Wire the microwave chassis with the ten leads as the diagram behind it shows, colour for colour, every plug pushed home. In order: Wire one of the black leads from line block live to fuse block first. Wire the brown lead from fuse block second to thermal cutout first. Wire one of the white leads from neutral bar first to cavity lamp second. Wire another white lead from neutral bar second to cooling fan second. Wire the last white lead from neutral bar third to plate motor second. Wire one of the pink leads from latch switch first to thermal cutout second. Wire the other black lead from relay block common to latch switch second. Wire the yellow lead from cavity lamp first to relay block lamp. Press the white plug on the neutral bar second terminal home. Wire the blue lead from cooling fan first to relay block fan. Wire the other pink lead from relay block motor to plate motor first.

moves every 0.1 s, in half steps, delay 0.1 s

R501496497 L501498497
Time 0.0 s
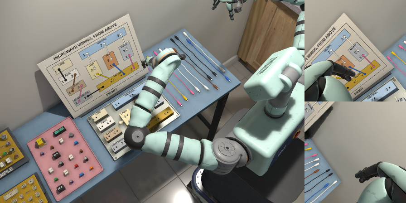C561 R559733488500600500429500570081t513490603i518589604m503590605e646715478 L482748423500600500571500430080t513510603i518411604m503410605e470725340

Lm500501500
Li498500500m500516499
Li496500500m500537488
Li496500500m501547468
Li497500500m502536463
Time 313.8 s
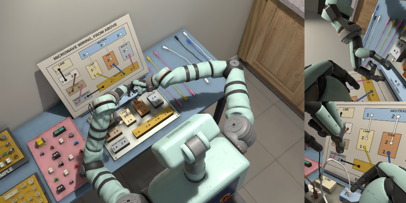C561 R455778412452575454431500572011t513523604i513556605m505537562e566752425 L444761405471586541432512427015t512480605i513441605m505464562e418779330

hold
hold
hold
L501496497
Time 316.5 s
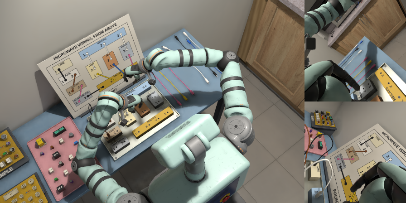C561 R455765423482598500403482518011t513523604i513556605m505537562e558739425 L463763387501600503425503434011t513477605i513444605m505464563e412769330

R490498503528478493500 L512504493484504488500e508504507
R490496503528480493500 L511504496484504488500
R490496503528480493500 L511504496484506488500
R490498503527478494500 L510502494485506490500
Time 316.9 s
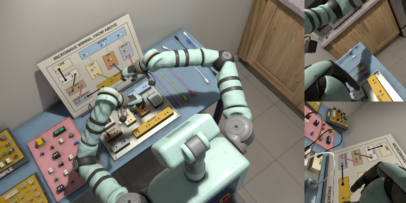C561 R452765425486597518401486498011t513523604i513556605m505537562e554738425 L466764386510599490423501436011t513477605i513444605m505464563e413769331

R490498503527478494500 L510502494485504490500
R492498502529478495500 L511504496484504488500
R492498502529480495500 L513504495484504488500
R491498505528480493500 L513502495484504488500
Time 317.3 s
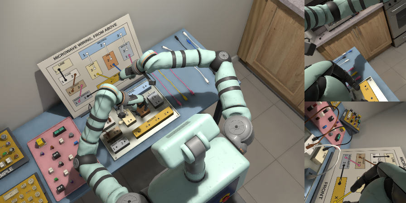C561 R450765427485592536403493479011t513523604i513556605m505537562e551738425 L469766385518596477421500439011t513477605i513444605m505464563e413769332

R491498505528478493500 L510502494484506488500
R492498502527480494500 L510504494485506490500
R496498500516488496500 L507502496492502493500
hold
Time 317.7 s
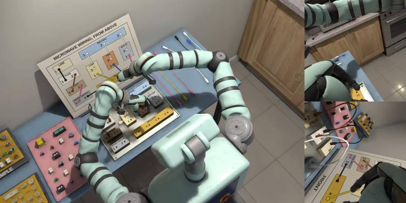C561 R448765428483584552407503464011t513523604i513556605m505537562e548738425 L471767384524591466419500442011t513477605i513444605m505464563e414769333

hold
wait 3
R503498498
hold
hold
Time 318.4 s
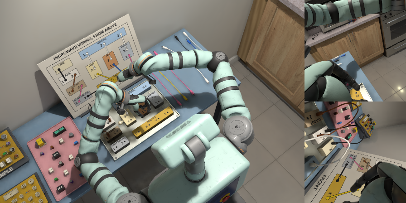C561 R448765429483584552407504463011t513523604i513556605m505537562e548738424 L471767384525591466419500442011t513477605i513444605m505464563e415769333

hold
B500498500
B500490500
B501480500
